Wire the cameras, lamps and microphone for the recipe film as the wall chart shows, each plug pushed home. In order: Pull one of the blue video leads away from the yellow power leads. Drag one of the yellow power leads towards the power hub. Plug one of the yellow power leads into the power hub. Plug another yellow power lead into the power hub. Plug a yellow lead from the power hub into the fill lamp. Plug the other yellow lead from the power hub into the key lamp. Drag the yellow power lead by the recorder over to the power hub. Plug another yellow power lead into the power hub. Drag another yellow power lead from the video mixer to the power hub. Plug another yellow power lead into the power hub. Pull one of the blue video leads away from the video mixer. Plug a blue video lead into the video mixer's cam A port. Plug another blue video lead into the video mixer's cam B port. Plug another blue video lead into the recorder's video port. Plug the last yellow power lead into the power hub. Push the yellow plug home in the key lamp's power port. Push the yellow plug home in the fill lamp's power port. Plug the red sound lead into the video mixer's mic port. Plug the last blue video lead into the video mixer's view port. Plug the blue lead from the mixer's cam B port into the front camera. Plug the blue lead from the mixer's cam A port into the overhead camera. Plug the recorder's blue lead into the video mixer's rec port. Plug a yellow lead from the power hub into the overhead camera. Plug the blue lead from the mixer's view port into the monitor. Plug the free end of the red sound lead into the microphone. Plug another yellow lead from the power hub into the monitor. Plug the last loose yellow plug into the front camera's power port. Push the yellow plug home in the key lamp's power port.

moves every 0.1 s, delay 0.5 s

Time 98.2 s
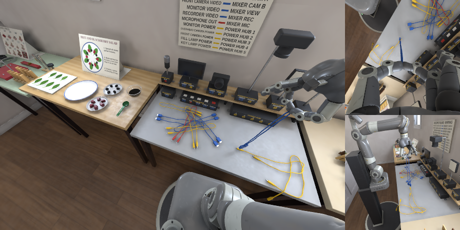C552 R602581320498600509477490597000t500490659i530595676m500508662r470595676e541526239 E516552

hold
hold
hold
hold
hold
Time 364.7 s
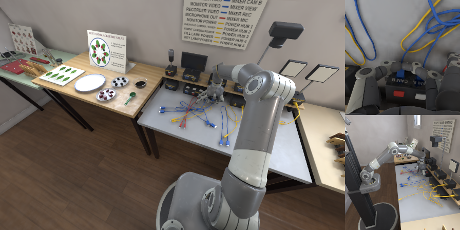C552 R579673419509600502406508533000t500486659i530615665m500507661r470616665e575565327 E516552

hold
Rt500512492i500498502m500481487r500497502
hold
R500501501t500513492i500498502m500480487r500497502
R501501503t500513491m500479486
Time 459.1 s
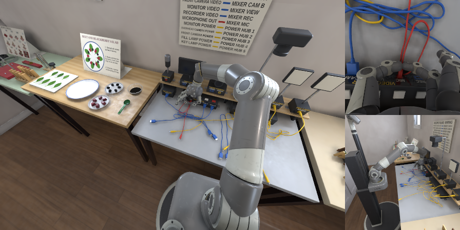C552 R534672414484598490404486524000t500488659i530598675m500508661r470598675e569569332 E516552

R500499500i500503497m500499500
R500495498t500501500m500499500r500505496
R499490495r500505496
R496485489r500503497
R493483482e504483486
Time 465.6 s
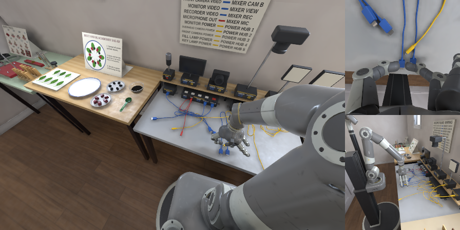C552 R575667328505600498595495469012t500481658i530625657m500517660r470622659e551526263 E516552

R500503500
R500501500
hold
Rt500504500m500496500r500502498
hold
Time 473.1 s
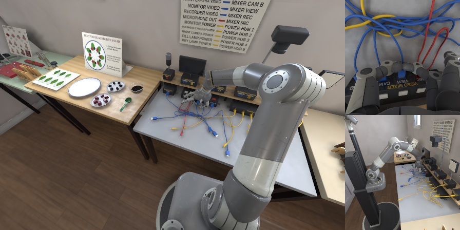C552 R548672411486598517408481535000t500489658i530609669m500509660r470609669e576554316 E516552

R502501504i500498501r500499501
R502500505t500515490m500477484r500498501
R503499506i500498501m500476483
R504499506501499500500t500513492m500478486r500498501
R506499507t500511493i500500501m500482489r500501500
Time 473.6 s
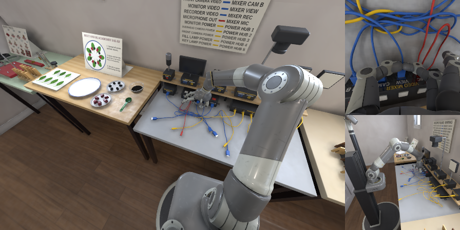C552 R548673412485597517409479535000t500489658i530606670m500509660r470606670e578556317 E516552

R506499508500499499500t500509494i500502499m500485491r500503499
R506499509t500507496i500504498m500488494r500504498
R507499509t500505497i500505496m500492496r500505497
R509498509t500503498i500507495m500494497r500507495
R509498510i500507495r500508495
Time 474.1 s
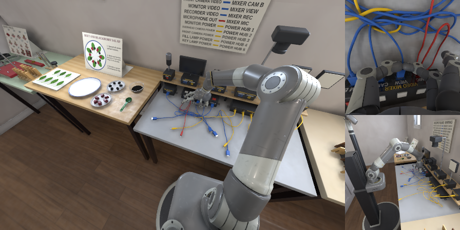C552 R548673413484597517408479534000t500489658i530604671m500509660r470604671e578556318 E516552

R509498511i500507496r500507495
R510498512
R510498513i500503498r500502498
R511499514i500503497
R511499515
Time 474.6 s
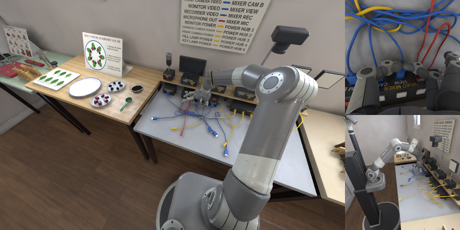C552 R548673414485598516408480534000t500489658i530611668m500510661r470611668e578557320 E516552

hold
hold
hold
R513498514
R514498513
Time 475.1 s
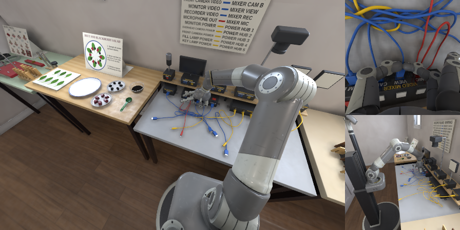C552 R548673415485598516408480534000t500489658i530615665m500510661r470617663e578558320 E516552

R515497511
R515497511
R513497511
R512497511501499500500
Rt500505497i500506495m500491496
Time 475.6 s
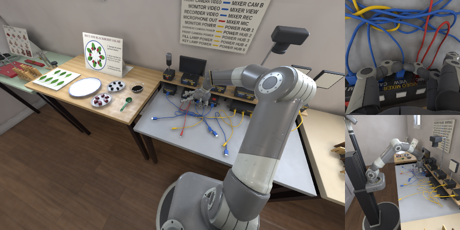C552 R548673414485598516408480534000t500489658i530614666m500510660r470617663e578557320 E516552

Rr500499501
Ri500505496m500490495
hold
Rt500506496m500488494r500498502
R508499512
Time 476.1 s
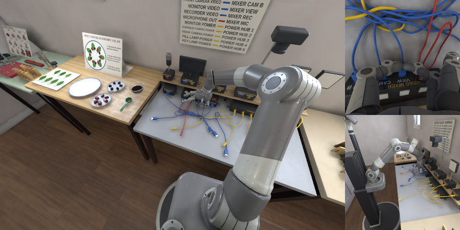C552 R550672414484597516408480534000t500488658i530614666m500510661r470617663e579557319 E516552

R507500512t500507496i500502498m500487493r500497502
R506501513t500508495m500486492r500499500
R505501513
R505501513t500509495i500503498m500485492r500498501
R505501513m500484491
R505501513
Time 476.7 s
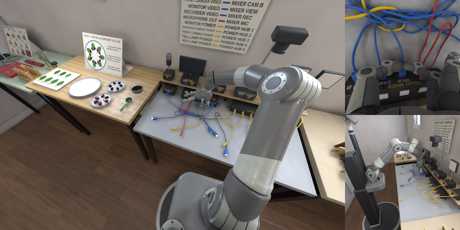C552 R550673414484597516408480533000t500488658i530616664m500510661r470615665e579557319 E516552

Rt500510494i500502498m500483490r500498502
hold
R506499513t500511493i500500499m500482489r500497502
hold
R505499511t500512493i500503498m500480488
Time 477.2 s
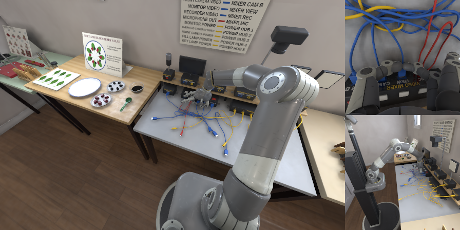C552 R549673414485597516408480534000t500489658i530616665m500510660r470612667e578557320 E516552

R504499508
R502499504t500513492i500504497m500479487r500498501
R500500498
R497499493t500514491m500478485r500498501
R495498489i500499501r500498501
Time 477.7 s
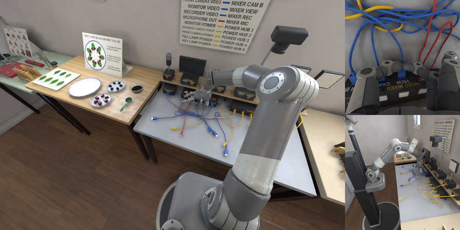C552 R549673414485597517408480535000t500489658i530611668m500510660r470609669e578557320 E516552

R496497490t500514490i500497502m500477484r500498501
R497497494
R498497497t500515490i500499501m500475483r500498501
Rt500516489i500498501m500475482r500498501
hold
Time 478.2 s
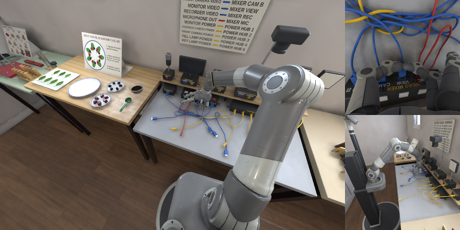C552 R548673411485597517408480534000t500489658i530615666m500510661r470607670e578555317 E516552

Ri500498501m500474481r500498502
Ri500495503m500475482r500496503
R500499499t500513492i500492505m500479486r500492504
Rt500511493i500492505m500482489r500494503
R501500501500500501500i500493504r500495502
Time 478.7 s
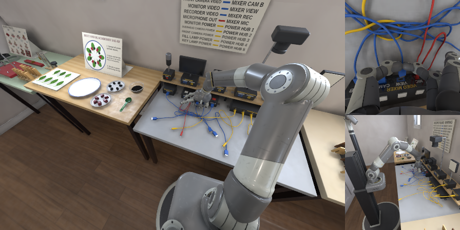C552 R547672409485597517408480533000t500489658i530610668m500510661r470604671e577553315 E516552

R501500502500501503500r500497501
R502500502500501505500
R504500503500501506500i500498501
R504500504500502507500
R503500504500502508500
R503500503500501506500
